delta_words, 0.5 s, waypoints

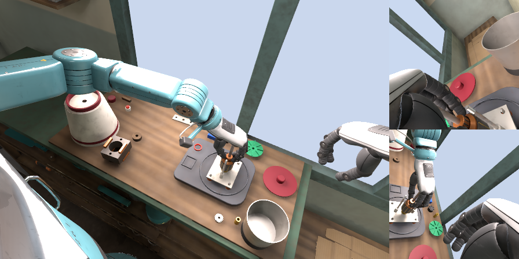R 292 362 227, 0 100 0, -31 0 95, 23, tips 15 28 124, 24 65 125, 6 66 125. L 131 532 357, 9 100 2, -99 8 12, 11, tips 14 -34 124, 24 -61 125, 6 -59 125. Base. Camera 657, 5 76 64, 100 -7 0

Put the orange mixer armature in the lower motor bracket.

R right 0t500500500m500501500 L up 22 tipaway 0 open 7t500504500i500496500m500496500 B500500500
